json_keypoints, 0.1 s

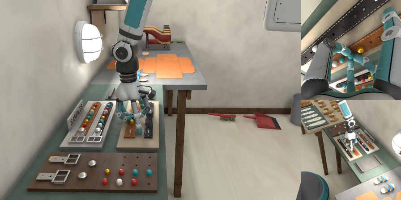R 556 99 8, -5 -2 -100, 91 42 -6, 11, tips 0 -13 132, 96 -31 141, 7 11 133, -8 11 132, -96 -31 141. Base. Camera 134 798 437, 41 -82 -40, -90 -44 -1
{"arm": {"points": [562.5, 101.8, 128.3, 542.0, 92.6, 9.4, 569.9, 105.4, 7.6], "thumb": [0.0, -13.4, 132.3], "index": [96.4, -31.2, 141.2], "middle": [7.5, 10.8, 132.7], "ring": [-8.2, 10.9, 132.3], "little": [-96.2, -31.4, 141.4]}, "base": [0.0, 0.0, 0.000]}

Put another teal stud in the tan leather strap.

{"arm": {"points": [562.9, 101.3, 126.2, 544.0, 92.8, 7.3, 568.7, 104.1, 5.6], "thumb": [0.0, -11.8, 131.0], "index": [100.4, -33.2, 138.2], "middle": [6.3, 9.7, 131.6], "ring": [-7.0, 9.6, 131.1], "little": [-101.2, -32.4, 138.4]}, "base": [-0.1, -0.2, 0.000]}
